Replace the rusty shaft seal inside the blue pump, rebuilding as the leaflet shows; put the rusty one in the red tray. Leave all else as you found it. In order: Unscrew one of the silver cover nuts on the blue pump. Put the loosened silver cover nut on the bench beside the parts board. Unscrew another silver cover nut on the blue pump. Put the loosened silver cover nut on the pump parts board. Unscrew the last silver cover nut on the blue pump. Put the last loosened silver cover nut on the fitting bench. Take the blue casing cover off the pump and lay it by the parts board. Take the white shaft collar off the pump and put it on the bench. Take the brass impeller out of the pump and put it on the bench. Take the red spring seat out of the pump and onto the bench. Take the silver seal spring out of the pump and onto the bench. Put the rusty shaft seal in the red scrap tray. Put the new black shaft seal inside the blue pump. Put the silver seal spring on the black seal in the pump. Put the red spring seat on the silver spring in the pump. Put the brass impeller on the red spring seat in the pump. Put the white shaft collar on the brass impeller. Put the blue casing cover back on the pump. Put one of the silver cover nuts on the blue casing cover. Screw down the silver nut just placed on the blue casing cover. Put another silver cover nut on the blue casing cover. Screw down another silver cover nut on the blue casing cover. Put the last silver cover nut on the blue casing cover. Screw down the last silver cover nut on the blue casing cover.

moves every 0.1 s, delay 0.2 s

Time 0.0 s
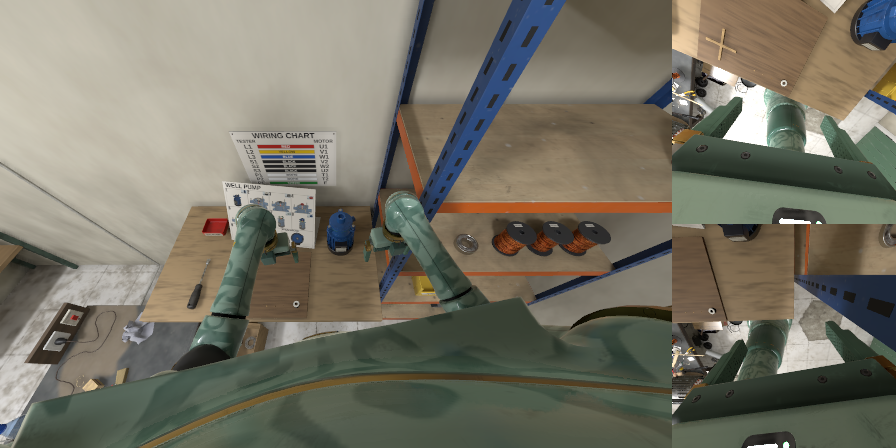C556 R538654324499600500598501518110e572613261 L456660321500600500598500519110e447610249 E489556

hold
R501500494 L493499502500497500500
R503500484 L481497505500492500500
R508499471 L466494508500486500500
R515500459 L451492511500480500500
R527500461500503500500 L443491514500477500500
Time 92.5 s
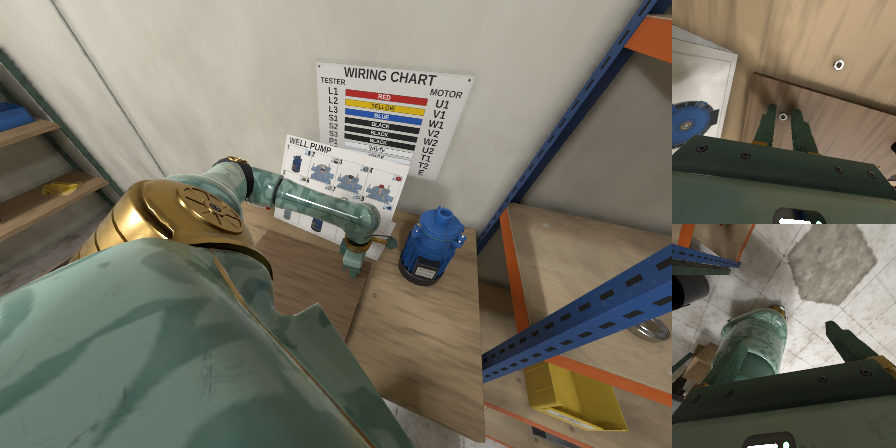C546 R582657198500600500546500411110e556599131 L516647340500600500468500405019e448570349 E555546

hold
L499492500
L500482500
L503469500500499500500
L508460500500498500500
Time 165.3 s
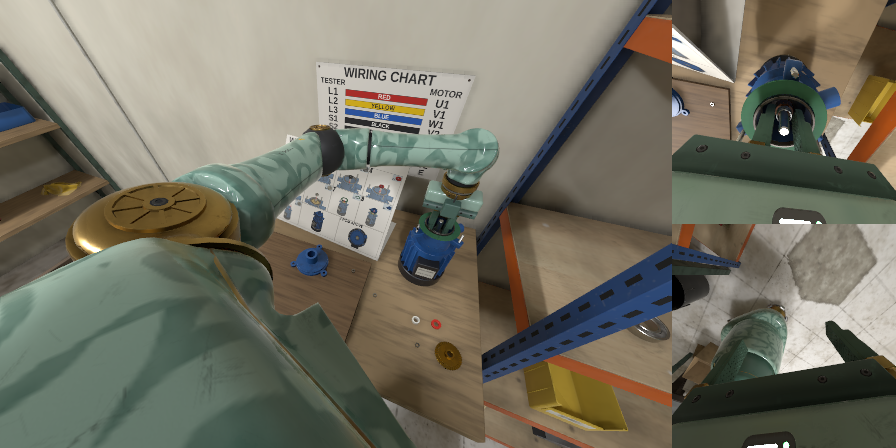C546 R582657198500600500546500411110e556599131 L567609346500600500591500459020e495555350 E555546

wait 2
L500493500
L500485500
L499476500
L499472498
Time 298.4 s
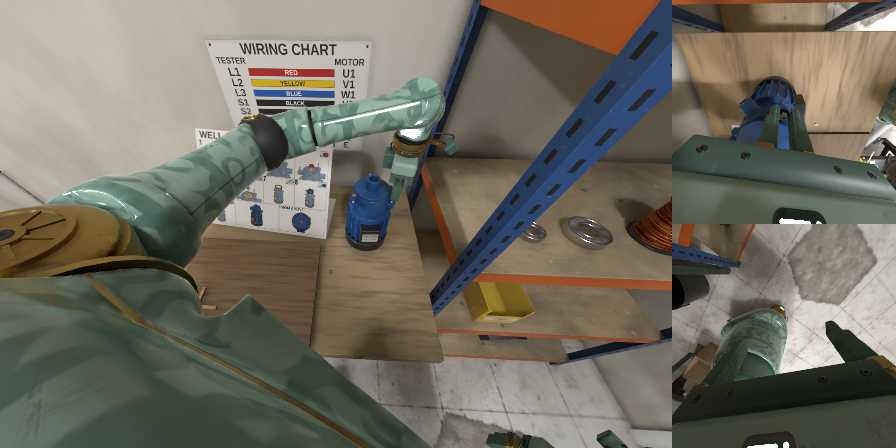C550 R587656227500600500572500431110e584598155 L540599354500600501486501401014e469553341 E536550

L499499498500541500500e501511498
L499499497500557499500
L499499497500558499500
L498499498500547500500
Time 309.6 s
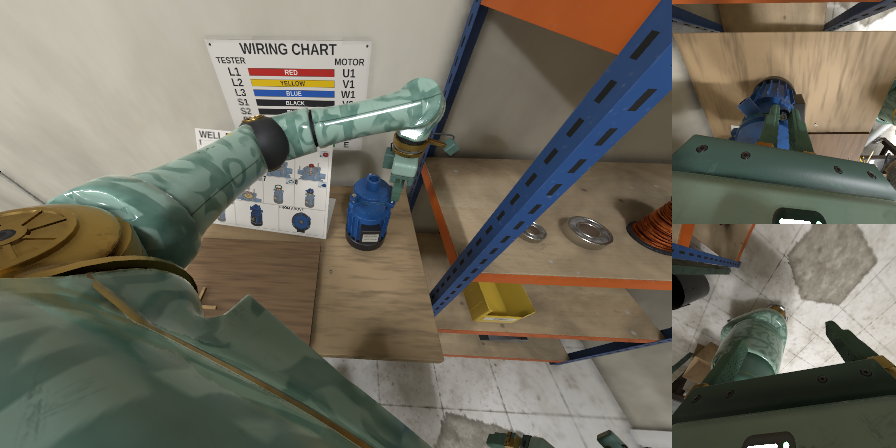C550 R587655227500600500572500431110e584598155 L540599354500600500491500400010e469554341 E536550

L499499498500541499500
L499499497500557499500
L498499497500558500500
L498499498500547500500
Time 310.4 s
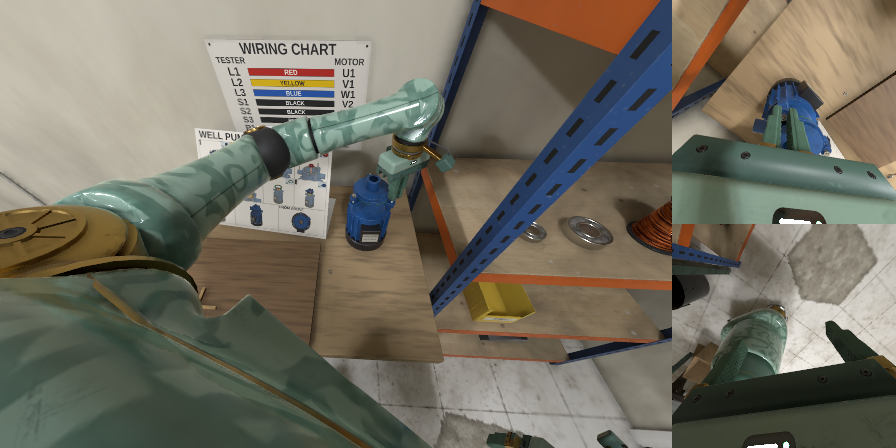C550 R587655227500600500572500431110e584598155 L539599353500600500412500453009e470559339 E536550

hold
L500499500500475500514
L501499501500450500505
L501499501500440501500
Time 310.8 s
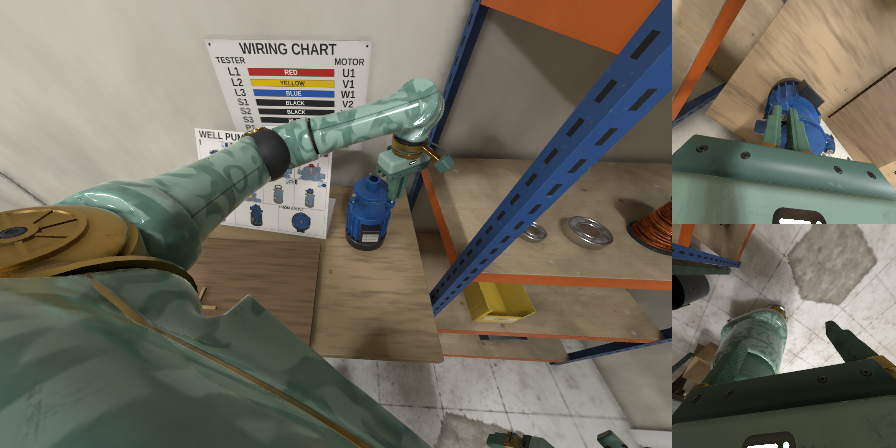C550 R587655227500600500572500431110e584598155 L539599353501600500425501434023e470558340 E536550

L500499502500442501500e500489502
L500499502500453500500
L500500501500471499486
L500500499500508500500
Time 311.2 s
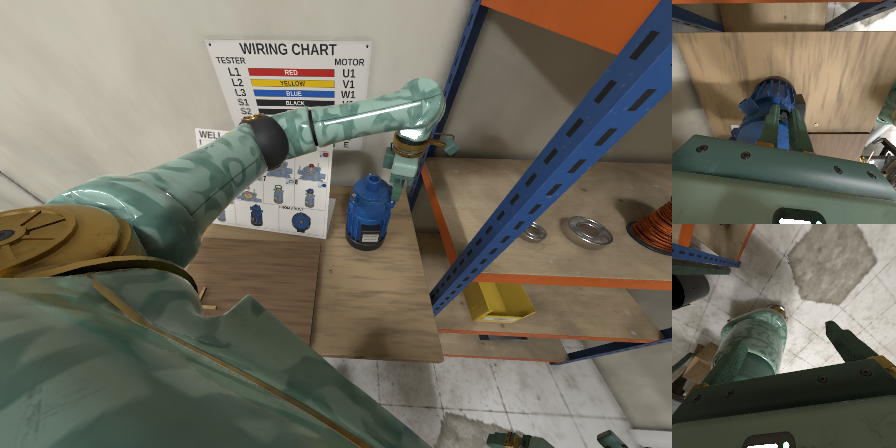C550 R587656227500600500572500431110e584598155 L540599354500600500487500401014e469554341 E536550

L499500498499542500500
L499500497499557500500
L499500497500557500500
L498499498500546500500
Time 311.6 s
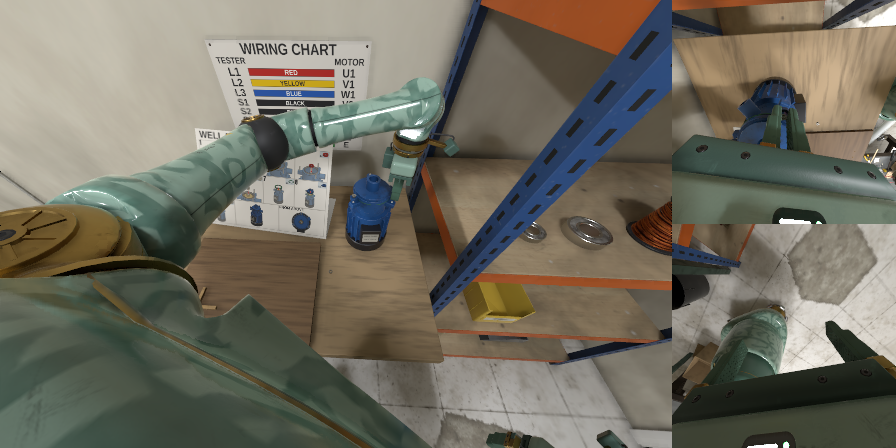C550 R587656227500600500572500431110e584598155 L540599354500600500447500415009e469556340 E536550

L499499498500529500514
L500499499500494500505e500503499
L500500501500459500500
L501501502500443500500
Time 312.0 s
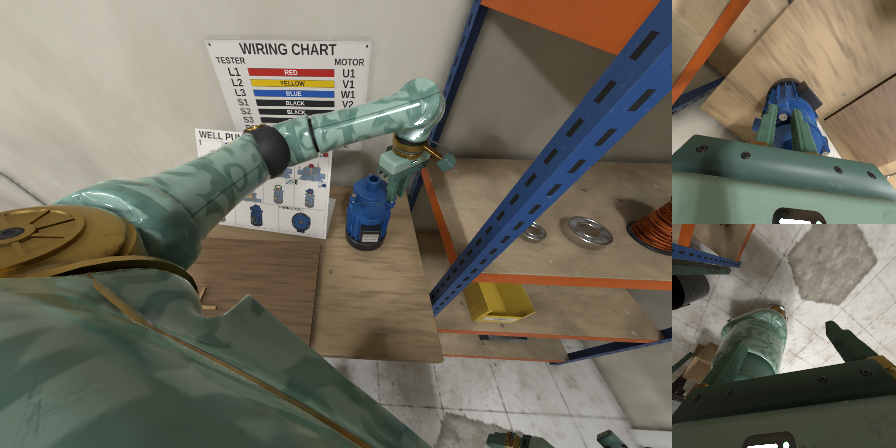C550 R587656227500600500572500431110e584598155 L540599353500600500426500433014e470558340 E536550

L501499502500442500500
L500499501500453500500
L500499501500471500486
L500500500500507500500
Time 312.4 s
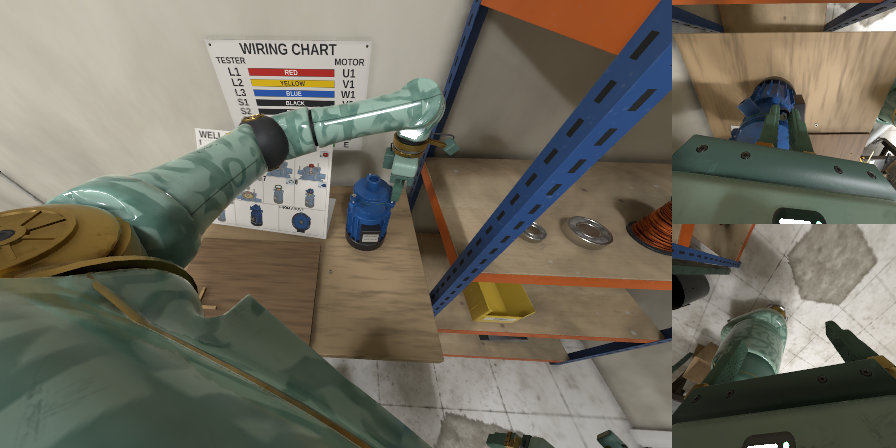C550 R587656227500600500572500431110e584598155 L540599354500600500491500400010e469553341 E536550

L499499498500541500500
L499499498500557500500
L499499498500558499500e501515496
L498499498500547499500
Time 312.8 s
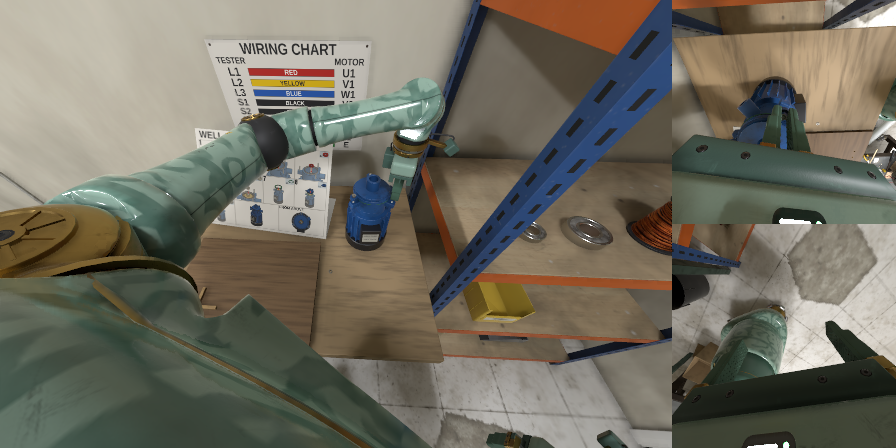C550 R587655227500600500572500431110e584598155 L540599353500600500438500421009e469555340 E536550

L499499498500529500514
L500499499500493500505
L501500501500459500500
L500500502500443500500
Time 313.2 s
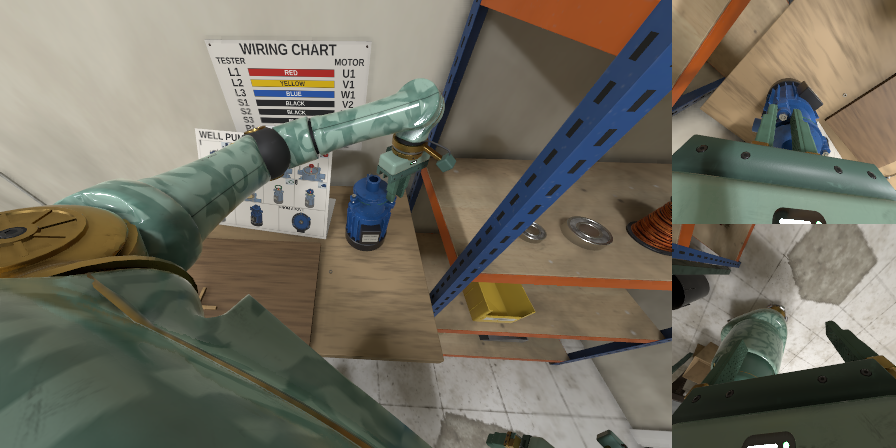C550 R587656227500600500572500431110e584598155 L540599353500600500420500440021e470558340 E536550

L500499502500442500500
L500499502500453500500e500493502
L500500501499471500486
L500500499499507500500
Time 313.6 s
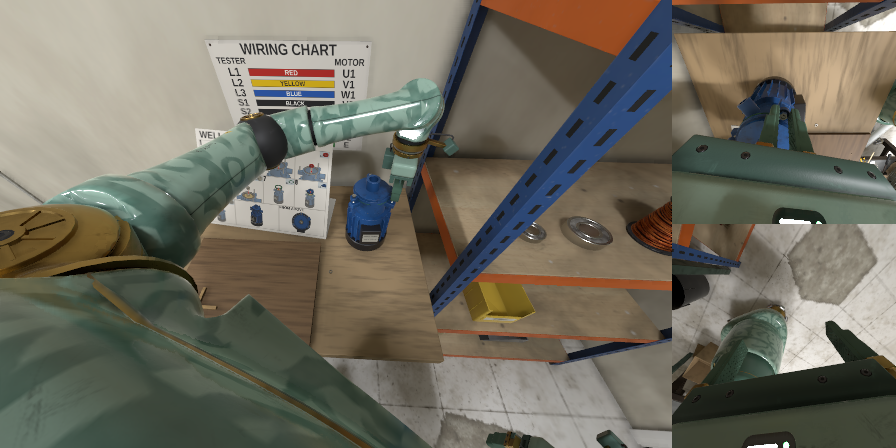C550 R587656227500600500572500431110e584598155 L540599354500600500491500400010e469553341 E536550

L500500498500541500500
L499500497500557500500
L499500497500558500500
L499500498500547499500
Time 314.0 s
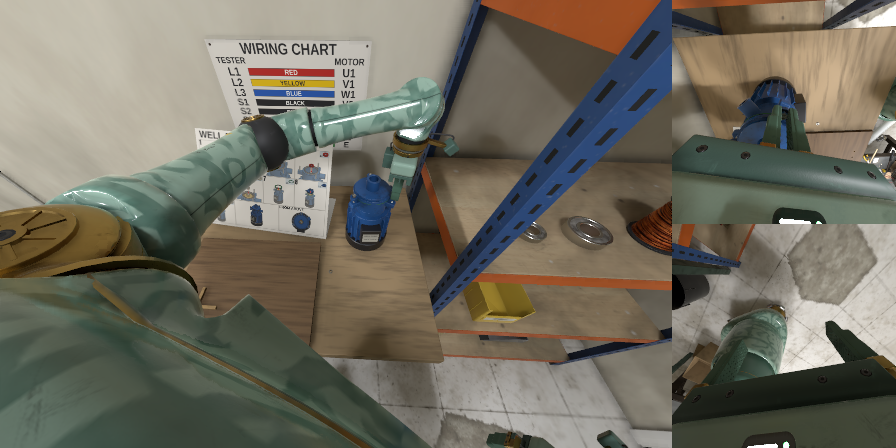C550 R587655227500600500572500431110e584598155 L539599353500600500438500421009e470556340 E536550

L499500498500529499515
L500500499500493500505
L501500500500459501500e500494501
L501500502500443500500
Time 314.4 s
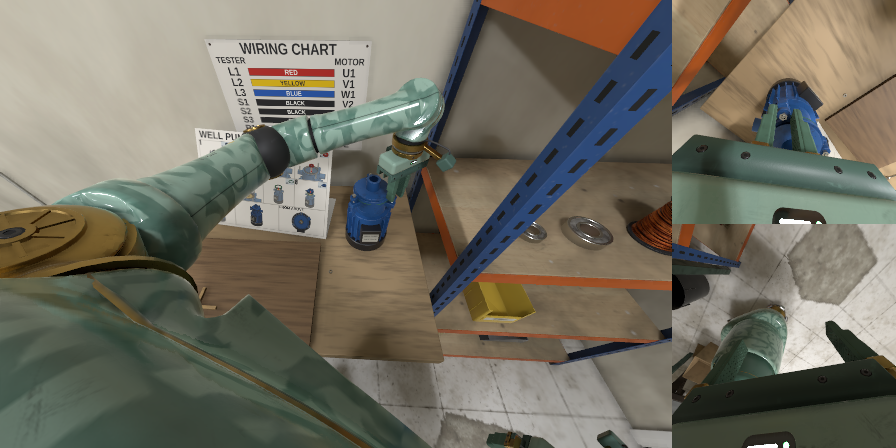C550 R587655227500600500572500431110e584598155 L539599353500600500420500440017e470558340 E536550

L501499502500442500500
L499499502500453500500
L499500501500471500486
L500500499500508500500
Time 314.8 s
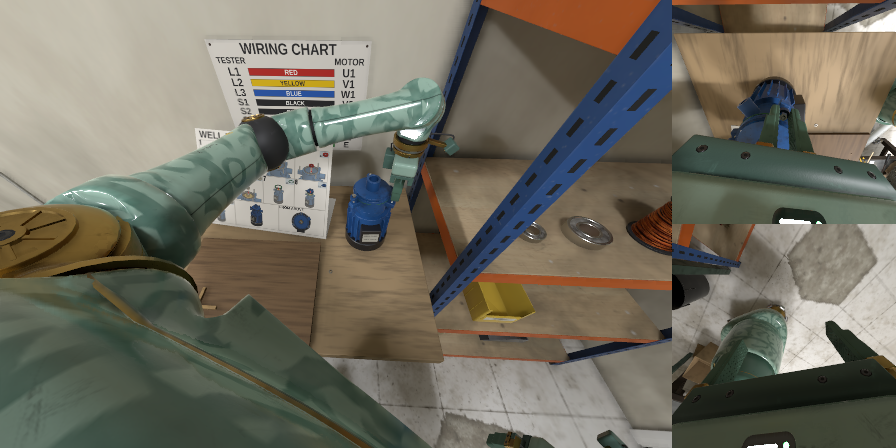C550 R587655227500600500572500431110e584598155 L540599354500600500492500400010e469553341 E536550

L500499498499541500500
L499499497499557500500
L499499497500558499500
L499499498500547499500e501514496
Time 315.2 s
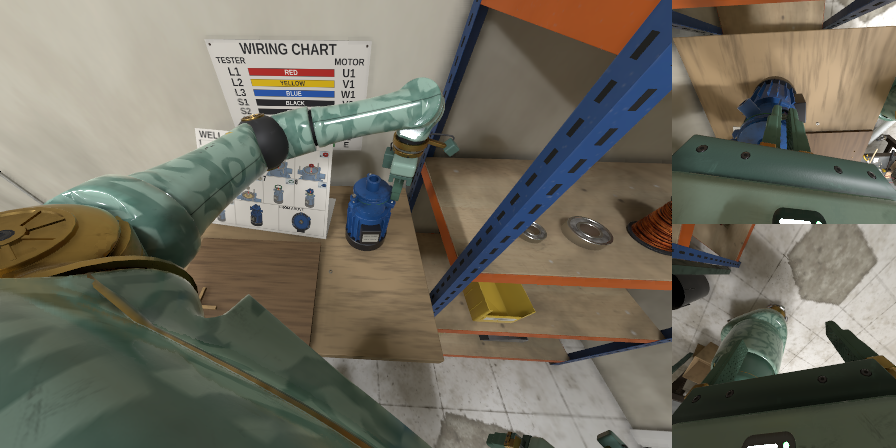C550 R587655227500600500572500431110e584598155 L539599353500600500438500421009e469555340 E536550

L499499498500529500514
L500499499500493500505
L501500500500459500500
L501500502500443500500
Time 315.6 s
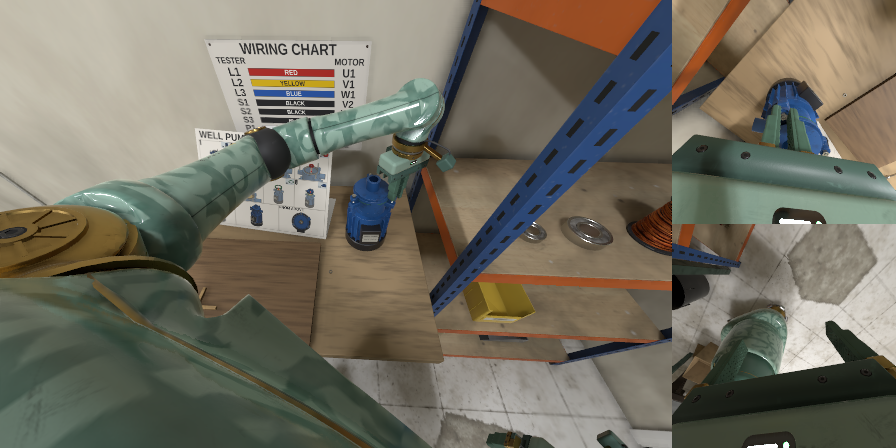C550 R587656227500600500572500431110e584598155 L539599353500600500420500440021e470559339 E536550

L500500502500442500500
L500500502500453500500
L500500501500471500486
L500500500499507500500
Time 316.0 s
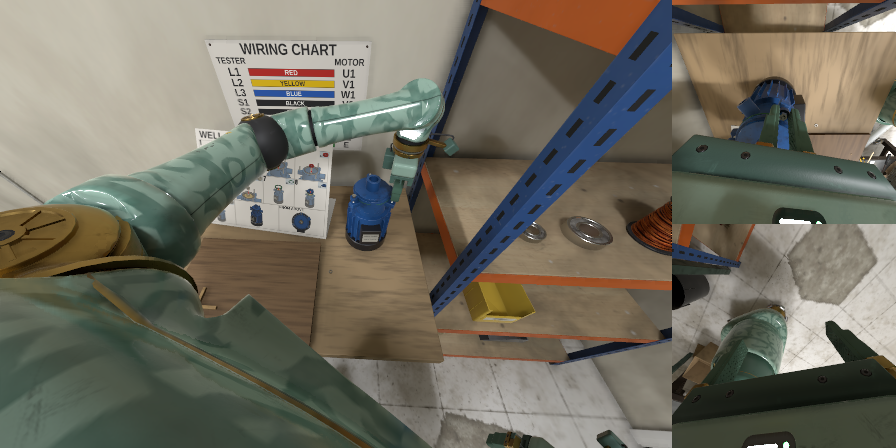C550 R588656227500600500572500431110e584598155 L540599354500600500491500400010e469553341 E536550

L499500498500541500500e501512498
L499500498500558500500
L498500497500559500500
L498500498500547499500
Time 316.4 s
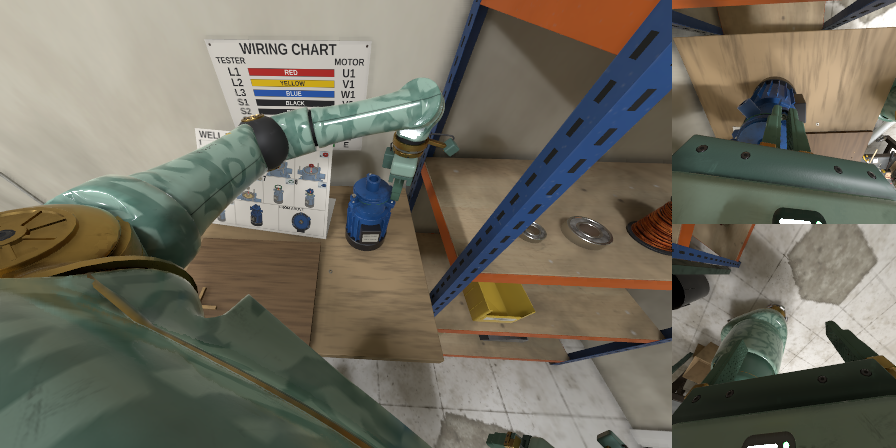C550 R587655227500600500572500431110e584598155 L540599353500600500438500421009e470556340 E536550

L499500498500529500514
L500500499500493500505
L501500501500459500500
L501500502500443500500e499490502
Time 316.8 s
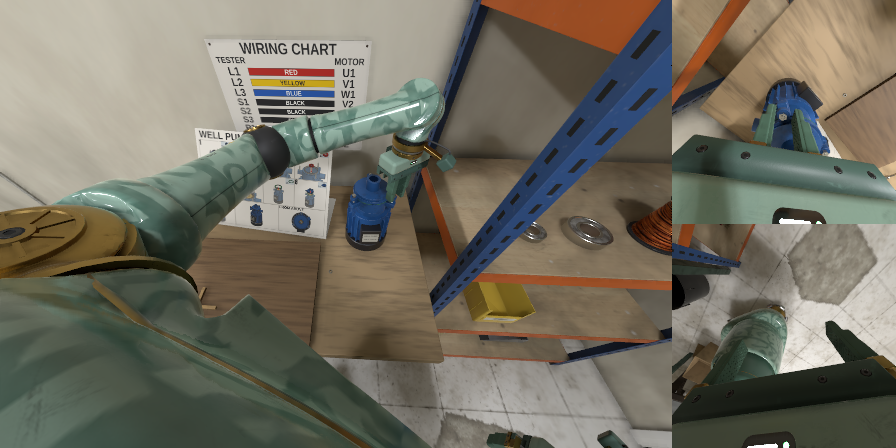C550 R587655227500600500572500431110e584598155 L539599353500600500420500440022e470558340 E536550

L500500502500442500500
L500500502500453500500
L500500502500471500486
L500500500500507500500
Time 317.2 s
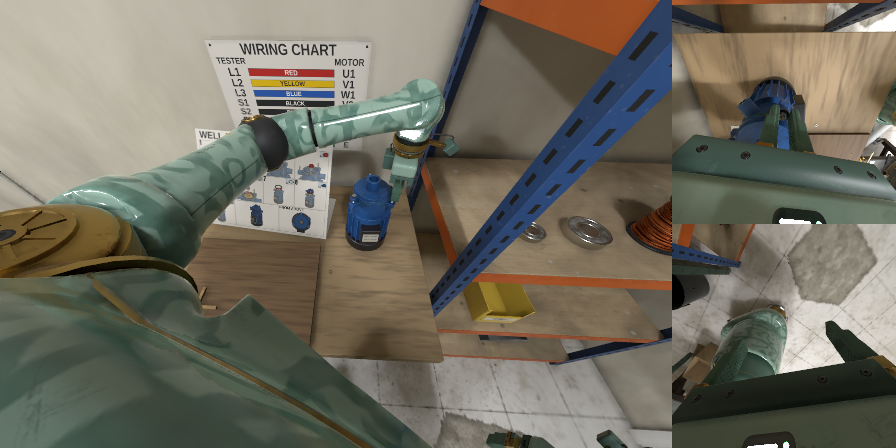C550 R588656227500600500572500431110e584598155 L540599354500600500486500401014e469554341 E536550

L499500498500541500500
L499500498500557500500
L498500498500559500500
L498500498500548500500e502513497
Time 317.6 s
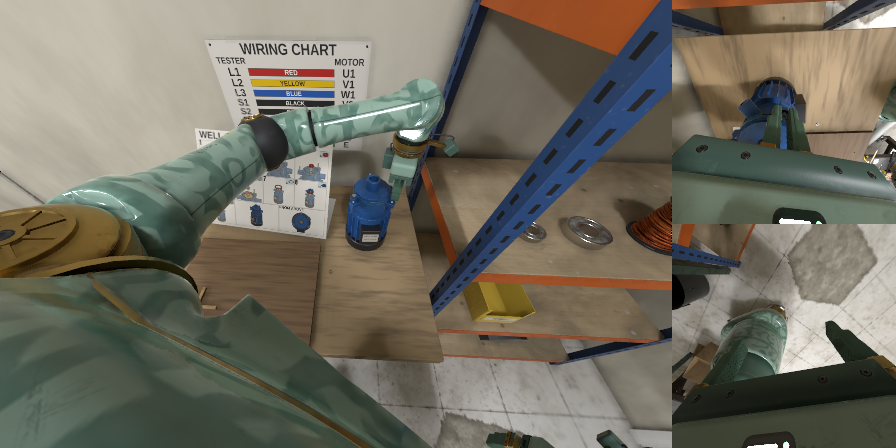C550 R587656227500600500572500431110e584598155 L540599354500600500439500421009e469556340 E536550

L498500499500533500500
L499500499500518500500
hold
hold
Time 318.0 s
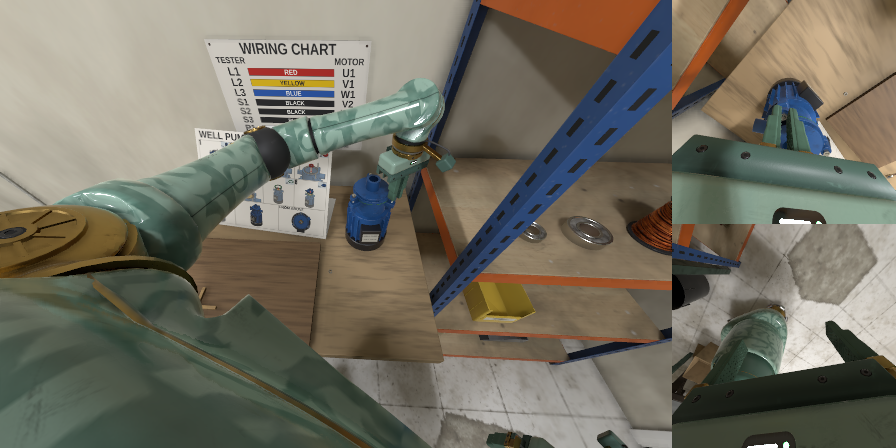C550 R587655227500600500572500431110e584598155 L539599353500600500412500453009e470559339 E536550

L500500500500475500514
L501500501500451500505
L501500501499441500500
L500500502499442500500
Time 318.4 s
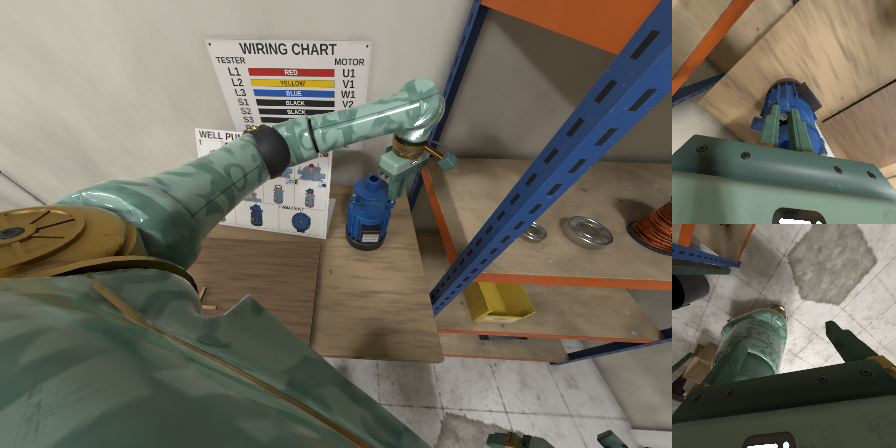C550 R587655227500600500572500431110e584598155 L540599353500600501433501426014e470557340 E536550

L500500502500453500500e499492502
L500500501500467500486
L500500500500482500500
hold
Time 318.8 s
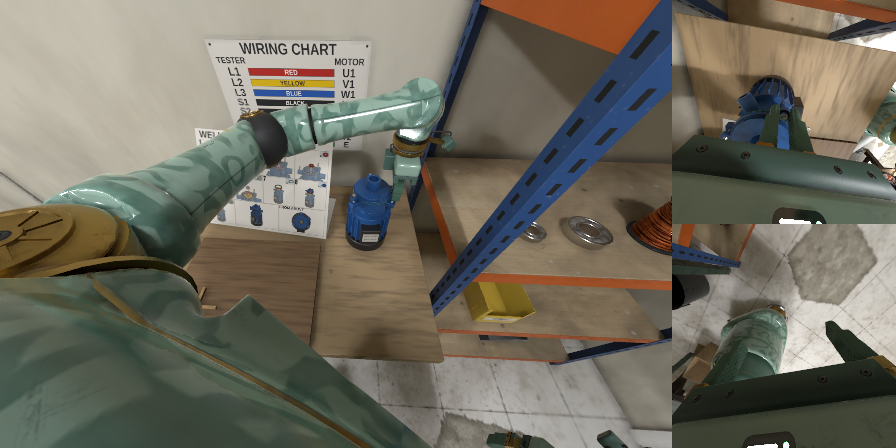C550 R587655227500600500572500431110e584598155 L540599354500600500496500400010e469553341 E536550

hold
hold
hold
L500500499500521500500
L499500498500541500500
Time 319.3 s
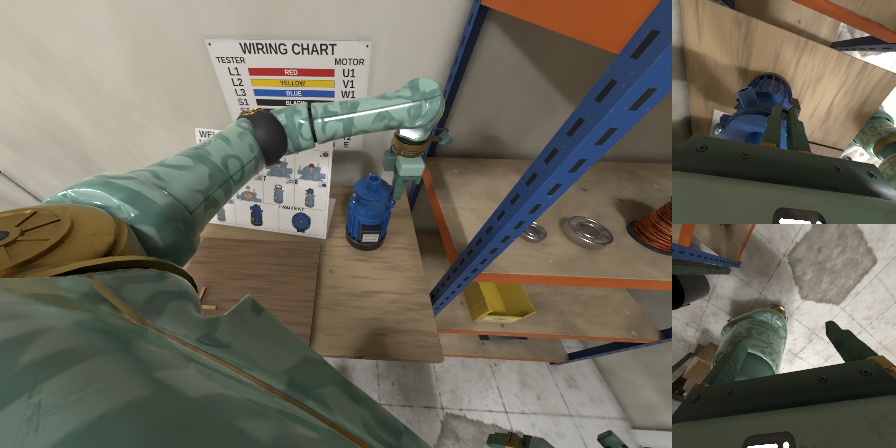C550 R587655227500600500572500431110e584598155 L540599354500600500502500400009e469552341 E536550

L499500498500549500500
L499500498499546500500
L499500498499530500500
L499500499500511500500
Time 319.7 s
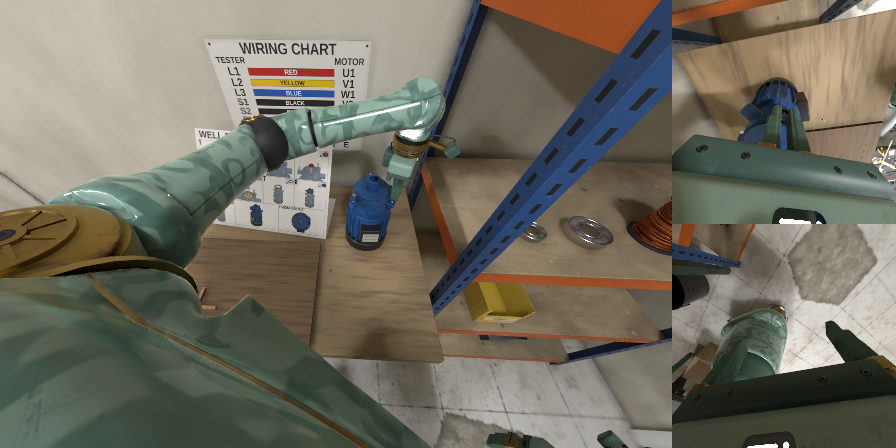C550 R587655227500600500572500431110e584598155 L540599354500600500438500422010e470556340 E536550

hold
hold
L500500499500500500515
L500500499500500500509
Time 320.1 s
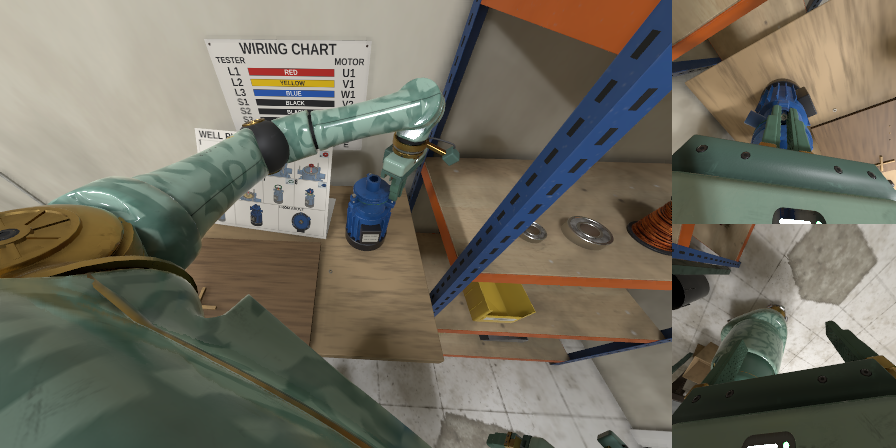C550 R587655227500600500572500431110e584598155 L540599353500600500434500425010e469556340 E536550

hold
hold
hold
hold
L499493500
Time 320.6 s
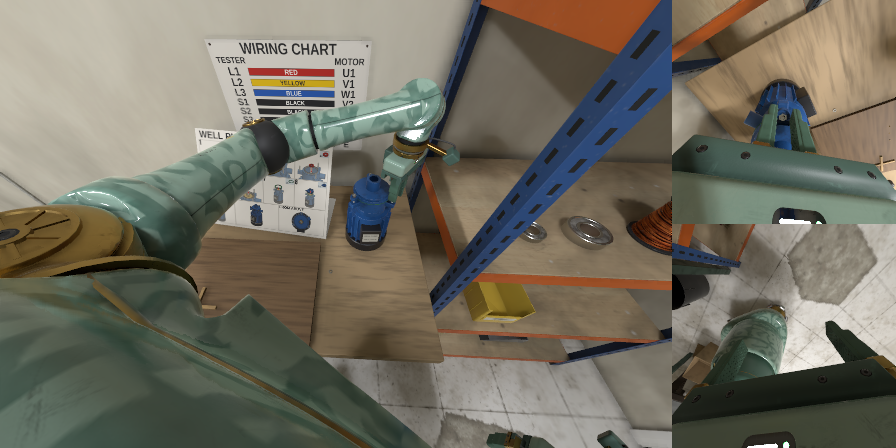C550 R587655227500600500572500431110e584598155 L540599353500600500434500425019e470556340 E536550

L499487500500499500500
L496483498500494500500
L492483495500486500500e492490503
L488488492500476500500
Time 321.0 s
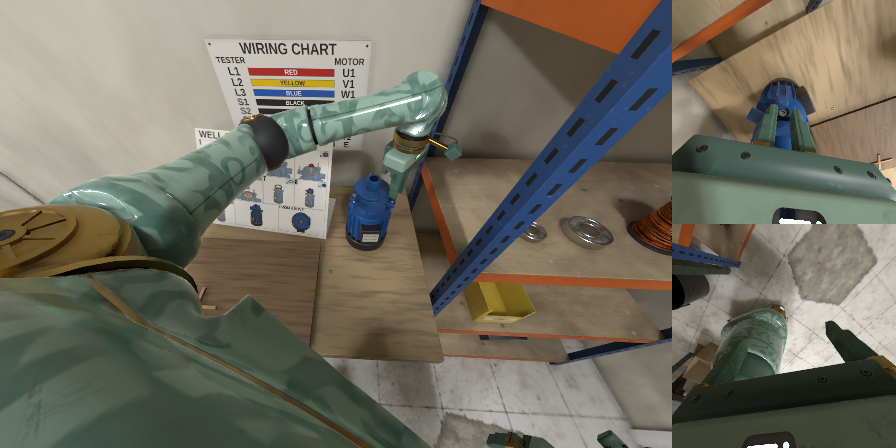C550 R587655227500600500572500431110e584598155 L538594353500600500439500421019e469553341 E536550

L484496490499469500500
L482500489499466500500
L481500489500465500500
L481501489500464500500
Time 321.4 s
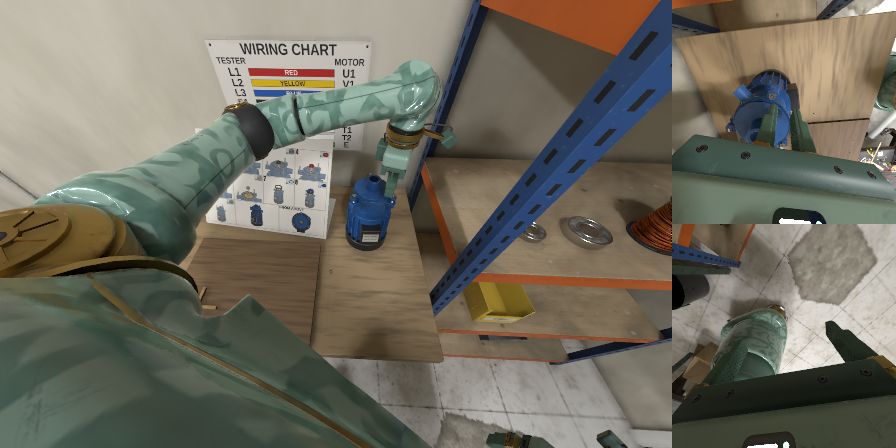C550 R587656227500600500572500431110e584598155 L533592349500600500475500403019e461549343 E536550

L481501489499464500500
L482501489499464501500
L482500489499464501500
L483500490499465500500
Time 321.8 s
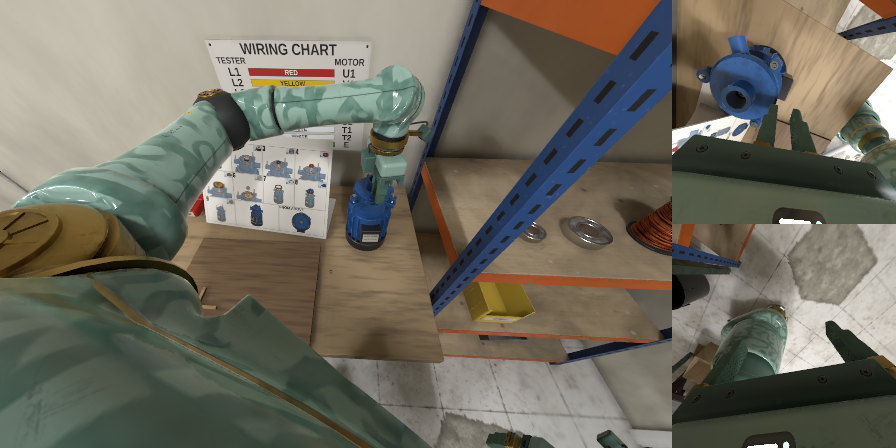C550 R587656227500600500572500431110e584598155 L525593345500600500527500404019e453545344 E536550

L483501490500465500504e483495499
L482503489500465500500
L480508488499466500500
L481517489499466500500
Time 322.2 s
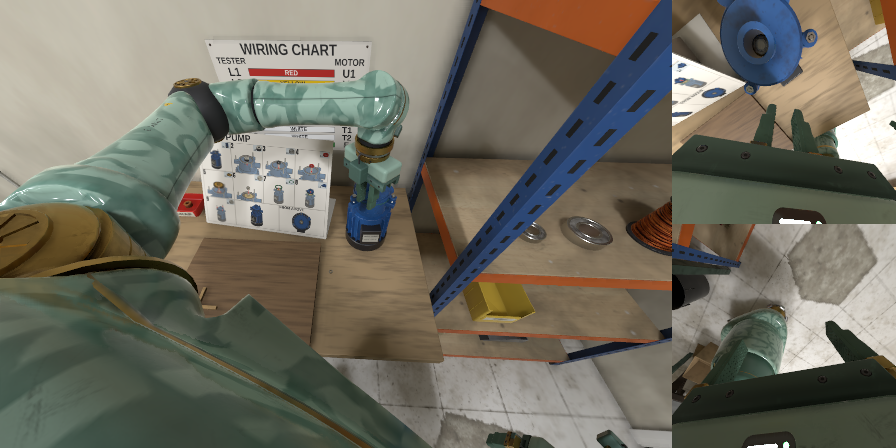C550 R588656227500600500572500431110e584598155 L516594340501600501576500436023e445542344 E536550

L481525489499465501500
L481530489500465501500
L481532488500465500503
L482532488500464500500
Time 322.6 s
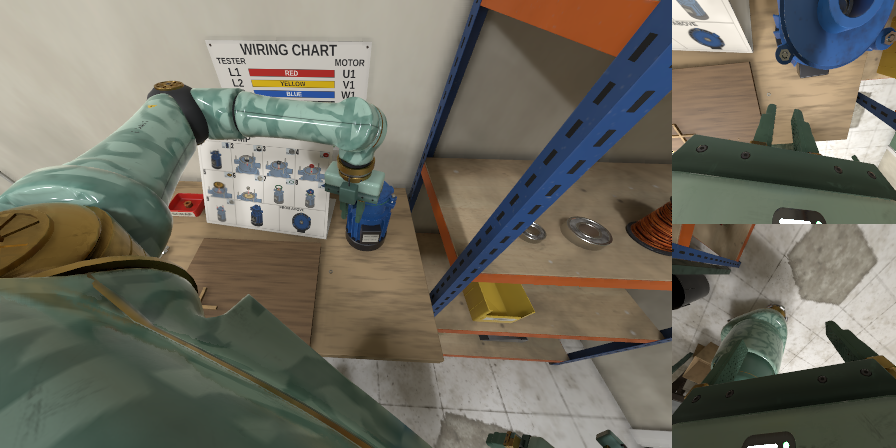C550 R587656227500600500572500431110e584598155 L508606335500600500598500482023e437544342 E536550

L482532489500464500495
L481533489500465500500
L482534489500467500500
L488536492500477500500
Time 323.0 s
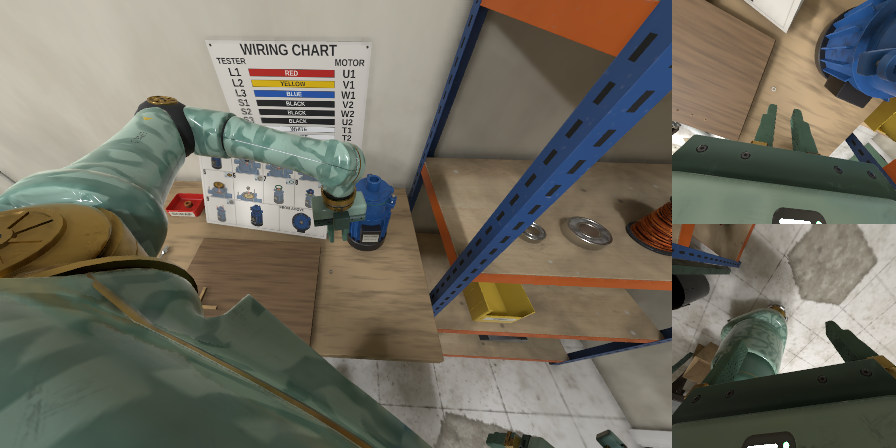C550 R588656227500600500572500431110e584598155 L500620330500600500594500535021e431549340 E536550

L494538496500488500500
L498536499
L500532499
L500525499
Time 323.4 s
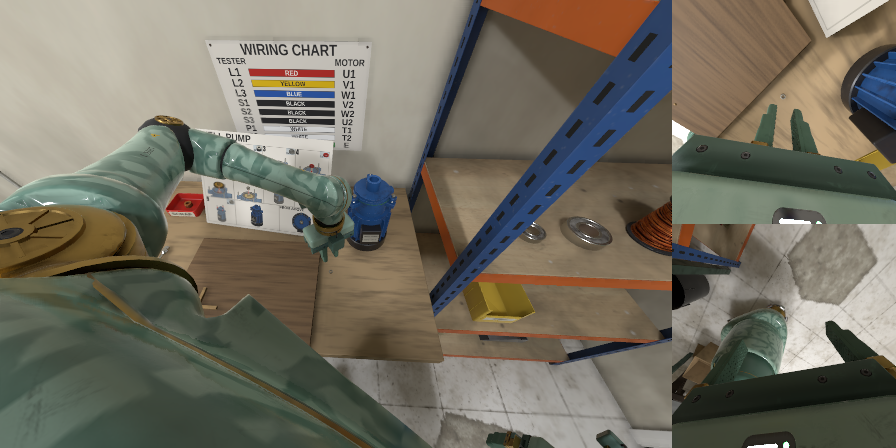C550 R588656227500600500572500431110e584598155 L498634329499600500587501550021e430556339 E536550

L500517500
L500509500
hold
hold
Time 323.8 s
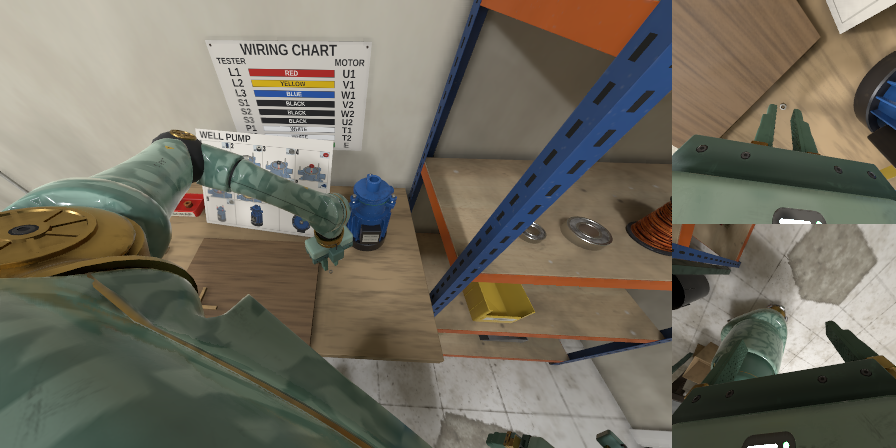C550 R588656227500600500572500431110e584598155 L498643329500600500587500550021e432560338 E536550

hold
hold
L499504500
L499508500500501500500
L499512500
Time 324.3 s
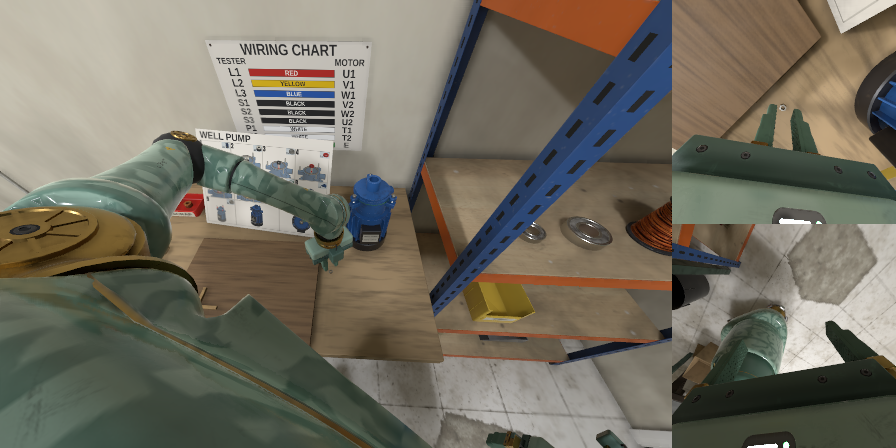C550 R588656227500600500572500431110e584598155 L498643329500600500587500550021e431561338 E536550

L500514500
L500512500
L500507499
hold
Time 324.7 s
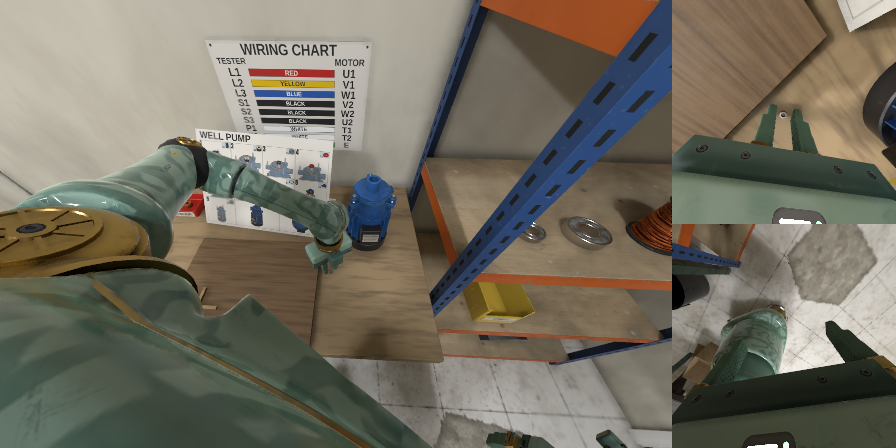C550 R588656227500600500572500431110e584598155 L498649329500600500587500549021e433564337 E536550

L500500500500500499479
hold
L500500500500500500500
hold
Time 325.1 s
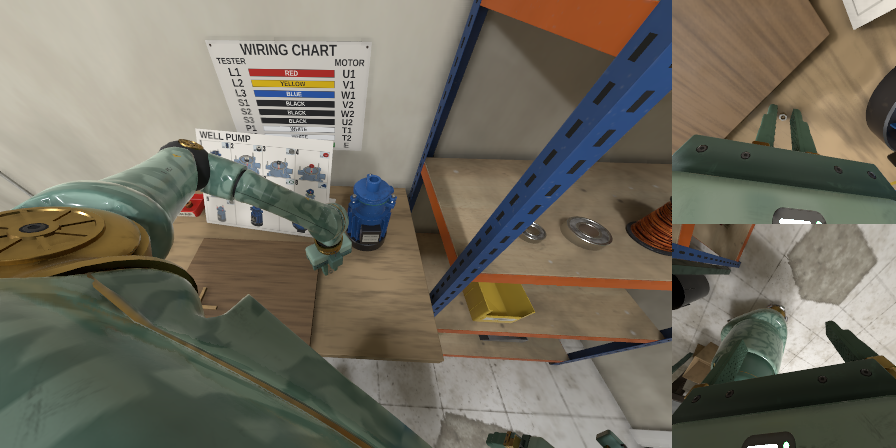C550 R588656227500600500572500431110e584598155 L498649329500600500587500549009e432564337 E536550

hold
hold
L500491500
L500479500
L499466500
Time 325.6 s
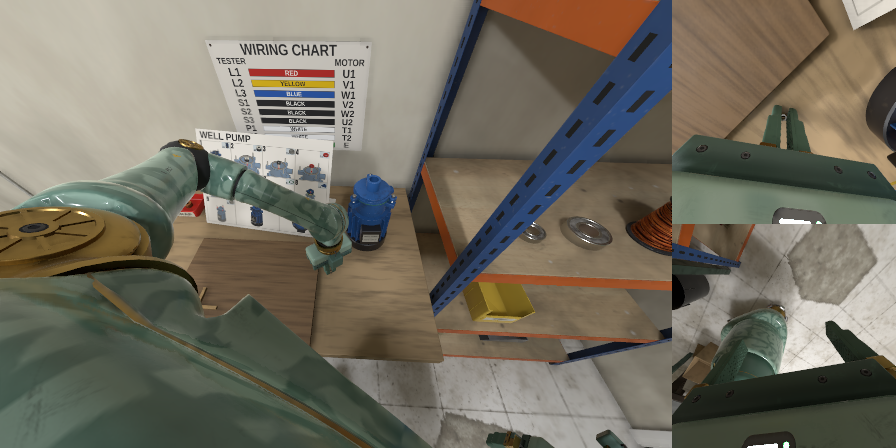C550 R588656227500600500572500431110e584598155 L498648329500600500587500549009e432563337 E536550

L500457500
L502452504
L505451509
L510450517
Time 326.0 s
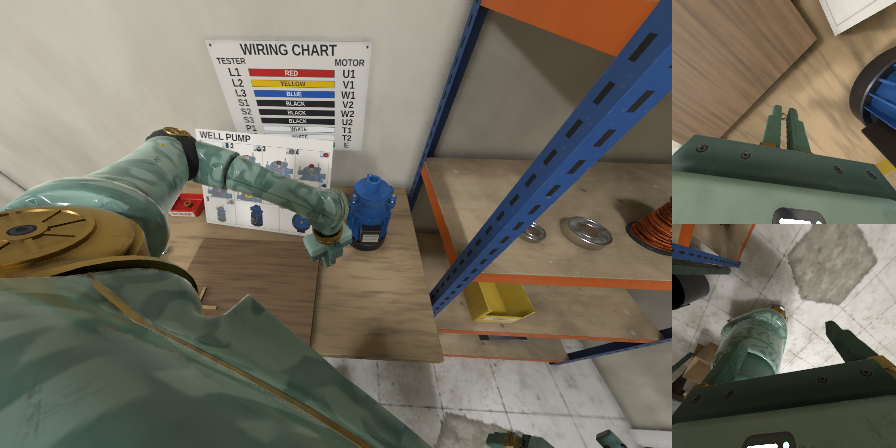C550 R588656227500600500572500431110e584598155 L498634329501600500587499549009e429555339 E536550

L514449524
L516448528500499501500
L517449529
L518452531500499500500
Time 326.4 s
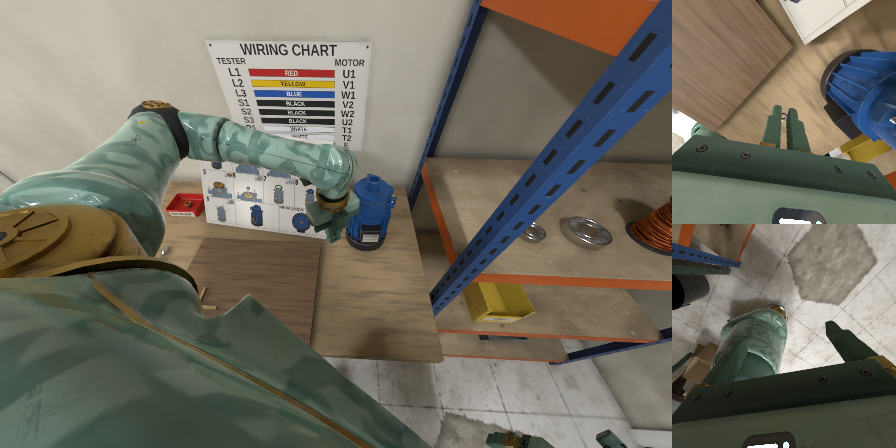C550 R588656227500600500572500431110e584598155 L502612337500600500587500549009e431545341 E536550

L519457534
L523466541
L527476546501499500500
L529488550
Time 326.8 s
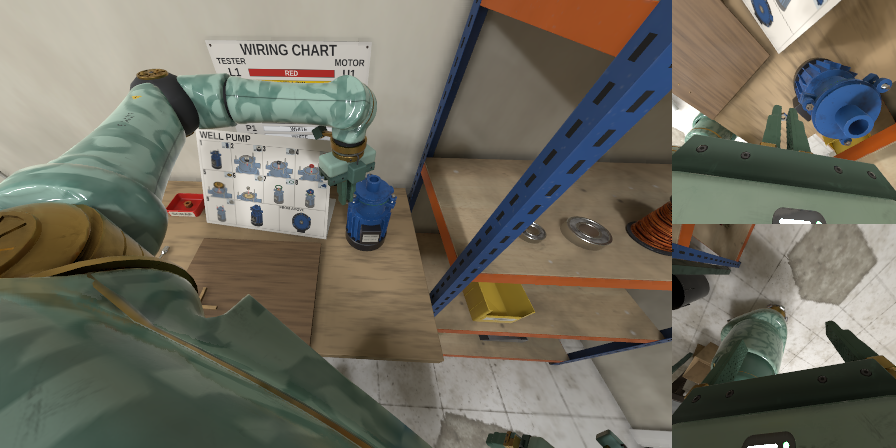C550 R588656227500600500572500431110e584598155 L512591354500600499587500550009e441536343 E536550

L528498550501499500500
L522507540
L515511527502499499500
L507508513
